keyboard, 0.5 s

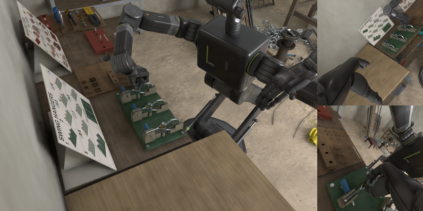R -84 781 909, 0 100 0, 55 0 83, 7, tips 15 35 124, 24 55 126, 6 58 125, -10 40 66, -21 39 59. L 381 549 583, 0 100 0, 98 0 21, 96, tips 15 12 123, 21 -106 124, 4 -106 125, -13 -107 122, -28 -104 102. Base. Camera 861, 2 71 71, 100 -2 0

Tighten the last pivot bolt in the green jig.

R> f1 w1 e40 x7 thumb 2 14 -5 index -1 -3 -2 middle 0 -3 -3 ring 0 0 -3 little 1 0 -3
